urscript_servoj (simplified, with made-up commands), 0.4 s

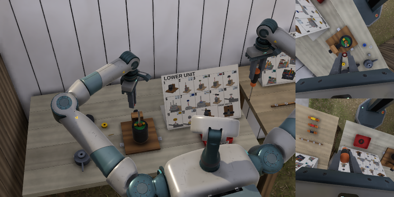R joints 125 64 -96 100 -69 112 -142, 511 -434 1200, 0 1 -100, -5 100 1, 29. L joints 111 33 -94 99 -72 95 -55, 593 147 1111, 1 1 -100, -85 52 -1, 20. Torso joints 684. Camera -557 356 2287, 69 -17 -70, -27 -96 -3
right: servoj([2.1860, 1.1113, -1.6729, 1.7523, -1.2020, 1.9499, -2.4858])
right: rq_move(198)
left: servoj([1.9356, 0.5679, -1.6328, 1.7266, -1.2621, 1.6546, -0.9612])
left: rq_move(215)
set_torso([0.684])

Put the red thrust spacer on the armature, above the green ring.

right: rq_move(255)
left: servoj([1.9306, 0.5677, -1.6157, 1.7773, -1.2495, 1.6497, -0.9732])
left: rq_move(255)
